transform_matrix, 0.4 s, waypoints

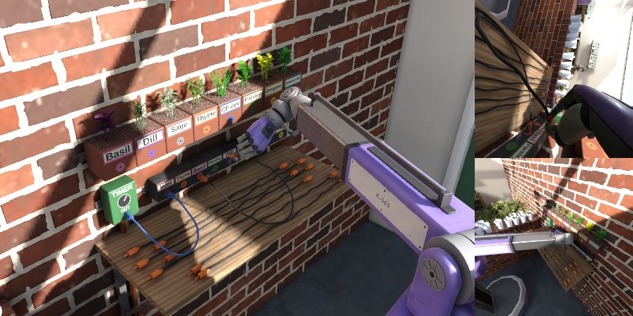R 752 -160 168, 67 43 -60, -57 82 -4, 0, tips 15 38 121, 17 62 122, 7 33 71, -8 29 64, -17 31 57. Base. Camera -41 696 878, 58 -62 -53, -73 -68 0
matrix: -0.478 -0.568 0.670 0.752 -0.369 0.822 0.434 -0.160 -0.797 -0.039 -0.602 0.168; gripper: 0.000; thumb: 0.015 0.038 0.121; index: 0.017 0.062 0.122; middle: 0.007 0.033 0.071; ring: -0.008 0.029 0.064; little: -0.017 0.031 0.057
base: 0.000 0.000 0.000

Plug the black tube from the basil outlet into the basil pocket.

matrix: -0.478 -0.568 0.670 0.751 -0.368 0.822 0.434 -0.160 -0.797 -0.039 -0.602 0.204; thumb: 0.018 0.053 0.115; index: 0.018 0.046 0.118; ring: -0.008 0.029 0.062
